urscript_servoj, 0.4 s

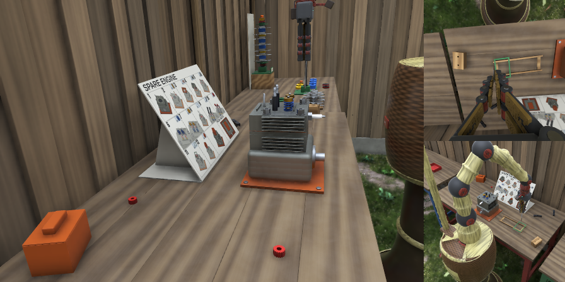R joints 19 -2 35 106 -1 41 -16, 463 -147 270, 0 -1 -100, 4 100 -1, 4. Torso joints 271. Base. Camera 404 1088 381, 31 -89 -33, -95 -31 -7
servoj([0.3242, -0.0351, 0.6097, 1.8444, -0.0122, 0.7190, -0.2792])
rq_move(248)
set_torso([0.271])
set_base([0.000, 0.000, 0.0000])

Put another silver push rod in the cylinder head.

servoj([0.0750, -0.0680, 0.5705, 1.8429, 0.0049, 0.7951, -0.0515])
rq_move(255)
set_base([0.000, 0.000, 0.0002])
